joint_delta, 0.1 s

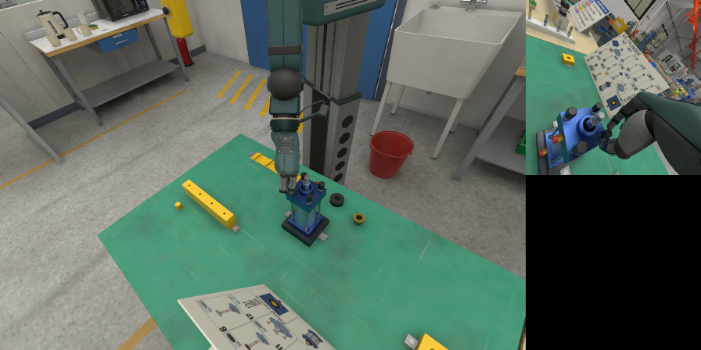R joints -54 63 99 -20 0, 388 474 184, 0 0 -100, 59 81 0, 11, tips 14 28 124, 17 62 126, 7 45 75. Torso joints 937. Base. Camera 581 817 645, -24 -65 -72, -89 45 -11

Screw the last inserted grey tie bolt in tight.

R500500500500500493t488506500i512494500m500500499 B500500500
